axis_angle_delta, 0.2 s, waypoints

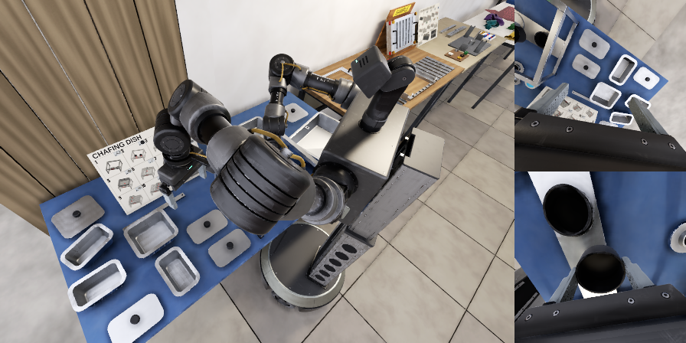R 352 3 98, 0 0 -100, 94 -34 0, 75. L 401 422 432, 0 0 -100, 0 100 0, 110. Base. Camera 81 664 987, 27 -56 -78, -85 -51 7

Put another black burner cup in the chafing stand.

right position: -0.1 0.2 -0.6; rotation: 0.51 -0.06 0.86 0.3; gripper: 6.2
left position: 0.0 0.0 0.0
base: 0.0 0.0 0.0
